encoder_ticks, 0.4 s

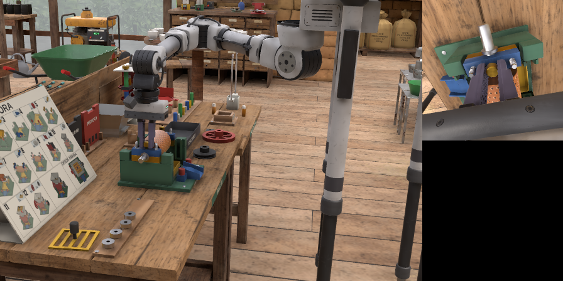R joints 33 98 -94 118 -86 82 -6, 631 189 927, 1 1 -100, 100 0 1, 15. Torso joints 669. Base. Camera 191 1586 1399, 17 -94 -30, -98 -19 2
2425,3157,975,3389,1073,2981,1985,15,669,0,0,2048

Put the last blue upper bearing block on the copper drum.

2425,3157,974,3390,1072,2981,1985,30,668,0,0,2048
